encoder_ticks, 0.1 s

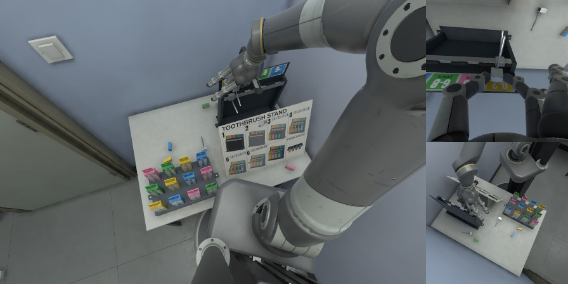R joints 2 12 24 119 -7 38 -115, 543 205 307, 24 21 -95, -56 83 4, 25, tips 0 -25 176, 30 110 169, 0 22 178, -30 109 169. Torso joints 834. Base. Head 14 64. Camera 0 172 881, 42 10 -90, 24 -97 0
2075,2186,2320,3400,1971,2476,740,25,0,-25,176,30,110,169,0,22,178,-30,109,169,834,0,0,2048,2207,2779

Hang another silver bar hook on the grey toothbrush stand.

2120,2224,2299,3361,2010,2511,560,10,0,-22,175,30,109,170,0,17,177,-30,115,165,833,0,0,2048,2206,2779
